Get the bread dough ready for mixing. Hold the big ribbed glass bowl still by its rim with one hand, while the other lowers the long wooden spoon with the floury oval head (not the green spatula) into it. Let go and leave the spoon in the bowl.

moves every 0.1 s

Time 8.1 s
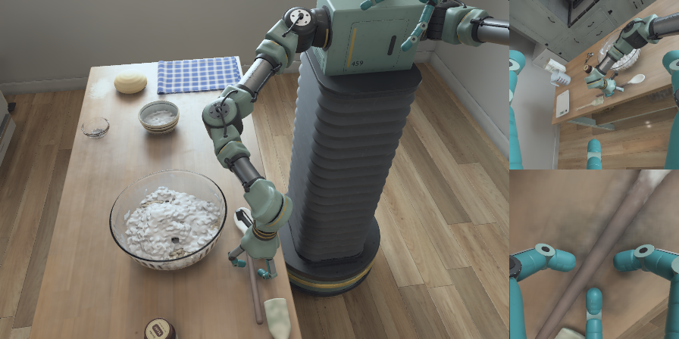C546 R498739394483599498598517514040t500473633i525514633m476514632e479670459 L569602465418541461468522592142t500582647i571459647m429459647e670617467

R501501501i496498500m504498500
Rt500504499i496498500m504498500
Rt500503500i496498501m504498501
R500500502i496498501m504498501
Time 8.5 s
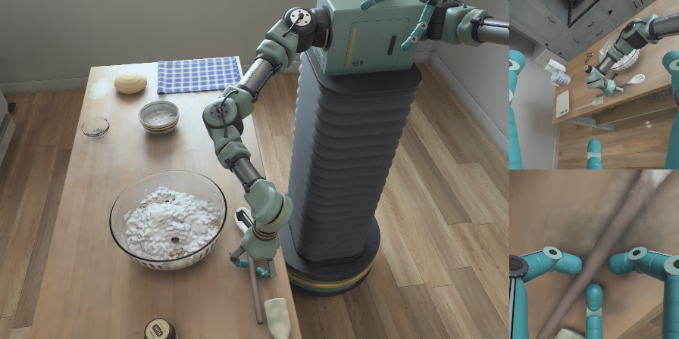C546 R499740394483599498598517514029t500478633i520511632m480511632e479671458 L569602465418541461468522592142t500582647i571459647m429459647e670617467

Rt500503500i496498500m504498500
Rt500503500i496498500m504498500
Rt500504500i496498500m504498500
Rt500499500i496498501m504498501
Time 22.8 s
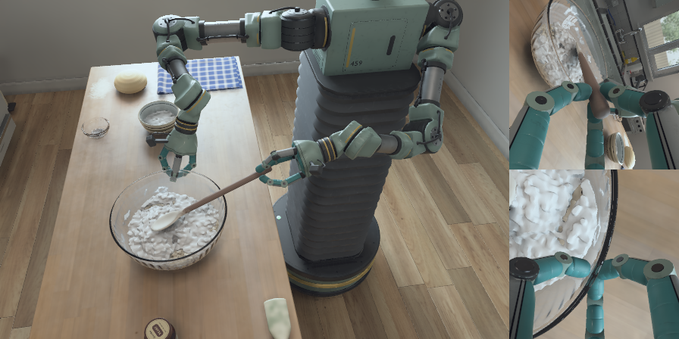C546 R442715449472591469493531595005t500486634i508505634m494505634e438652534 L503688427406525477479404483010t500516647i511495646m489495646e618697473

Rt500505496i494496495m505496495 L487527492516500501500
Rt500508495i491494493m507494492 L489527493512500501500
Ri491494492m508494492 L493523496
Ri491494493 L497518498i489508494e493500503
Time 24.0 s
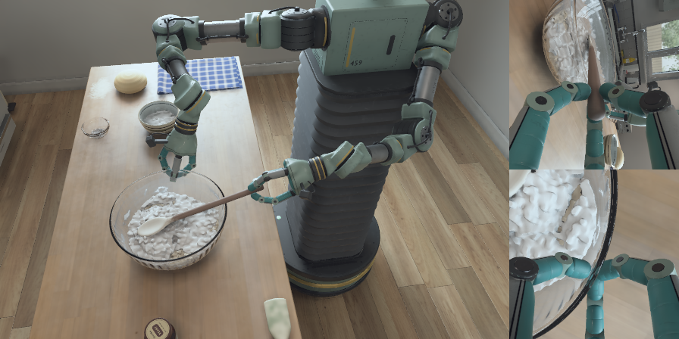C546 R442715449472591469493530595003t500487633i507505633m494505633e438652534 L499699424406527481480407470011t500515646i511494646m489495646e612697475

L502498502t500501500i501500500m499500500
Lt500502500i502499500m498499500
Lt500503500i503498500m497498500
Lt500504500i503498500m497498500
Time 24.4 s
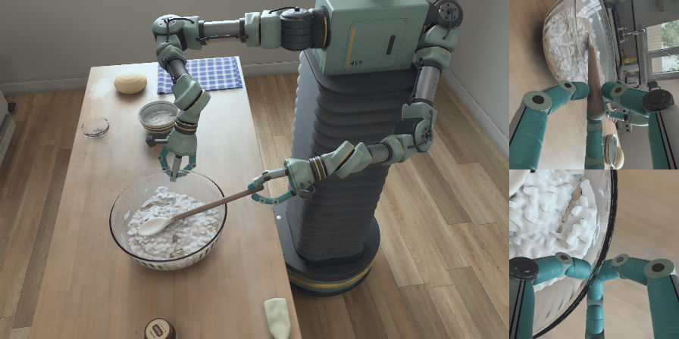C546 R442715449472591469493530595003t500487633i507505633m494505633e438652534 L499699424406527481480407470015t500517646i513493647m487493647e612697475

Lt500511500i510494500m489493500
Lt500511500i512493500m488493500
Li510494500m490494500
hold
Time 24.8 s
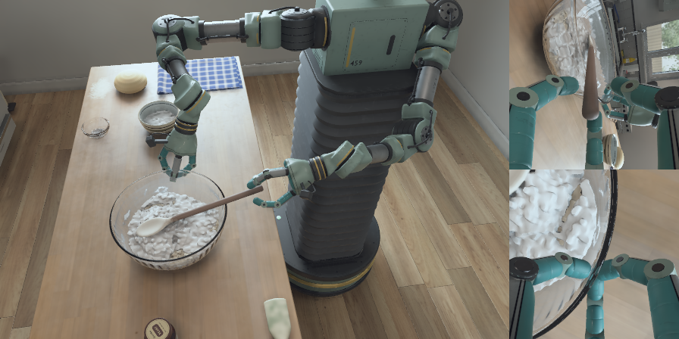C546 R442715449472591469493530595003t500487633i507505633m494505633e438652534 L499699424406527481480407470041t500529646i525486647m475486647e612697475

Lm498498500
Rt500506497i492495494m507495494 L502498501t500502500i502498500m498498500
Rt500503499i496498498m503498498 L508496503t500510500i509495500m491494500
Rt500499500i501500500m499500500 L516494504t500513500i511493500m489493500
Rt500498500i502501500m498501500 L527492507
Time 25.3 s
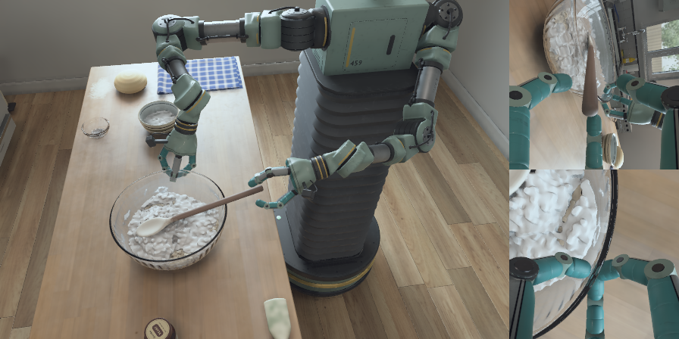C546 R442715449472591469493530595004t500487633i507505633m493505633e438652534 L501699425406527481480407470058t500538647i532482647m468481647e614698475

Rt500496500i503501500m497501500 L537490509
Rt500496500i504502500m496502500 L545488511
Rt500490500i511506500m489506500 L550488511
R502494503t500484500i517509500m483509500 L549489511
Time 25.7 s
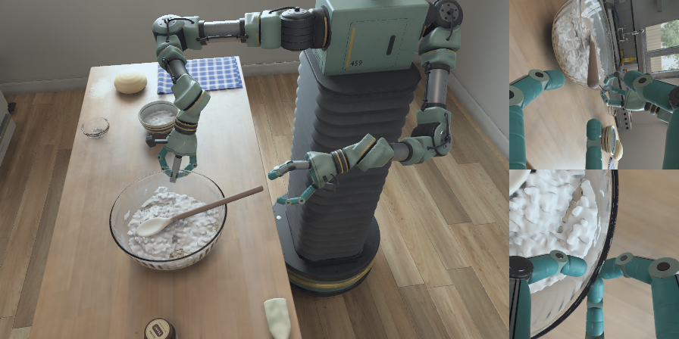C546 R442715449472591469493531595015t500482633i512507633m489508633e438652534 L515696427406527480480407470069t500543646i537478647m463478647e628701474

R502488504t500483505i522512508m478512508 L545491511
R503478506t500481513i518510511m482510511 L538493510
R504469507t500488511i512507510m487507510 L532494508
R506459508i507504506m492504506 L521496506
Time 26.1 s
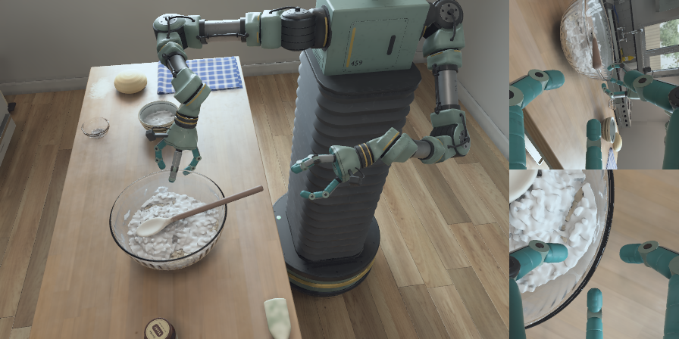C546 R443709450472591469493531595063t500459644i534520643m467520643e438651536 L529693430406527480480407470070t500543646i537478647m463478647e641703475

R508451509t500498501 L511497504
R509448509e500497498
R510448509
R510452509t500499500
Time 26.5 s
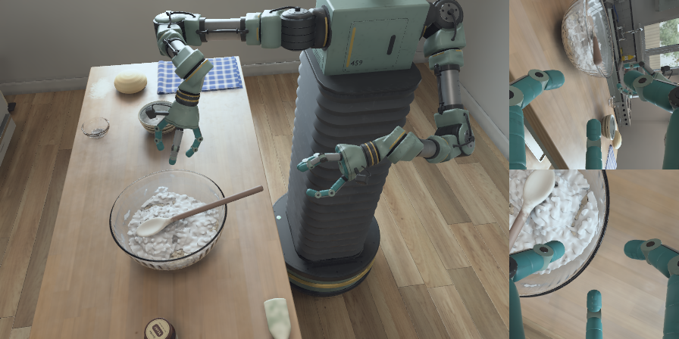C546 R445693453472591468493531595070t500458645i537522645m462522645e438650537 L532693431406527481480407470070t500543646i537478647m463478647e644703476

R509457509
R508464509
R507470507
R506479505
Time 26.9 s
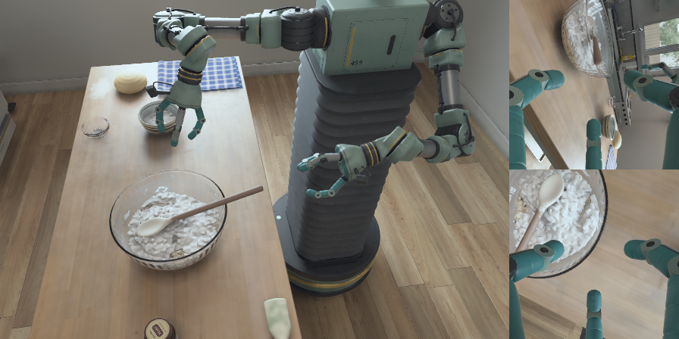C546 R448680456472591469493531595070t500457645i537522645m462522645e438648536 L532693431406527481480407470070t500543646i537478647m463478647e644703476

hold
hold
hold
hold
hold
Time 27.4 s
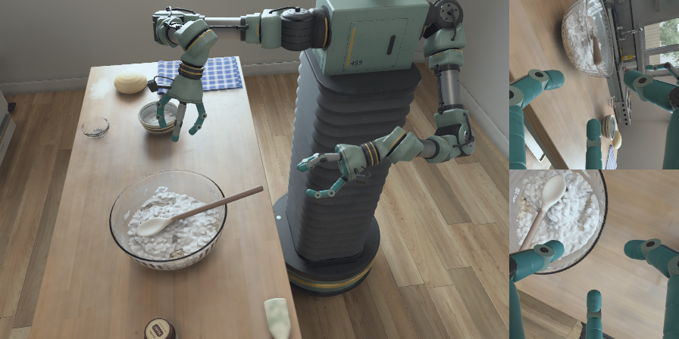C546 R449677456472591469493531595070t500457645i537522645m462522645e438647535 L532693431406527481480407470070t500543646i537478647m463478647e644703476

hold
hold
hold
hold
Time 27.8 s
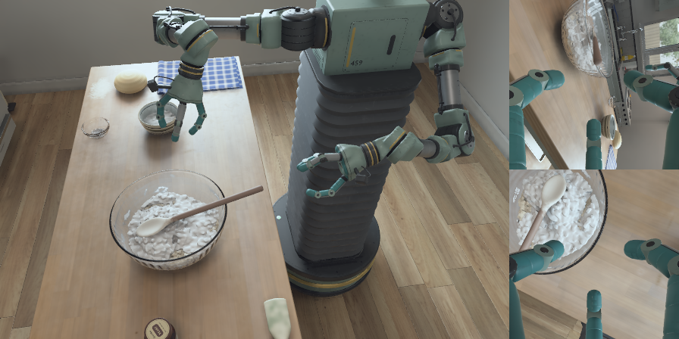C546 R449677456472591469493531595070t500457645i537522645m462522645e438647535 L532693431406527481480407470070t500543646i537478647m463478647e644703476

hold
hold
hold
hold
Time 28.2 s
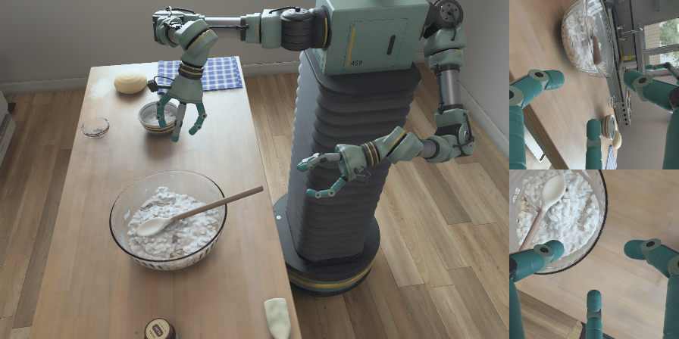C546 R449677456472591469493531595070t500457645i537522645m462522645e438647535 L532693431406527481480407470070t500543646i537478647m463478647e644703476

hold
hold
hold
hold
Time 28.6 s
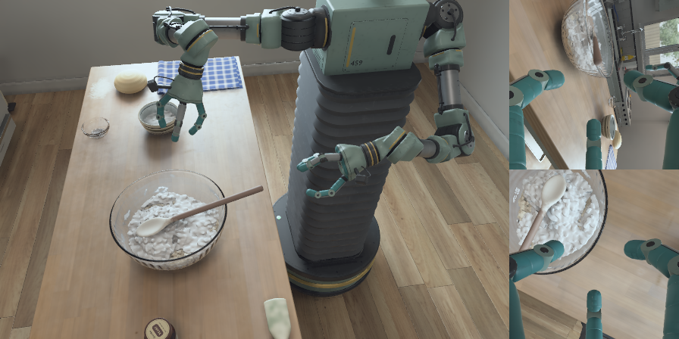C546 R449677456472591469493531595070t500457645i537522645m462522645e438647535 L532693431406527481480407470070t500543646i537478647m463478647e644703476

done
